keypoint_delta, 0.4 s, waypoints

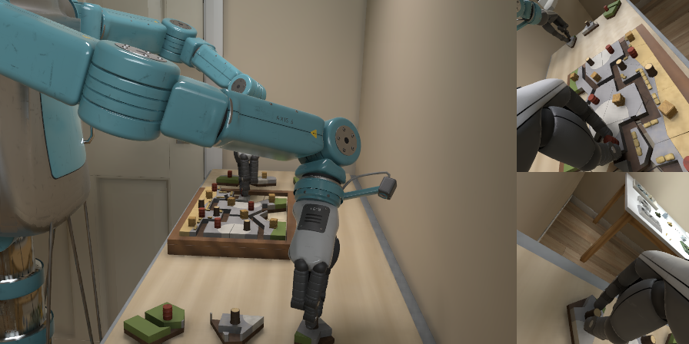R 77 331 599, 0 100 0, -34 0 -94, 3, tips 15 34 125, 15 62 125, 6 43 74. L -24 309 1089, -5 100 1, -22 -2 98, 1, tips 15 -36 125, 16 -59 125, 7 -44 70. Base. Camera 377, 0 24 97, 100 -2 0

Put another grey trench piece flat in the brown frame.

R500504500499500496502500504t500504499i501495500m500500498 L494504499501500495499499504t500495499i500504499m500500500
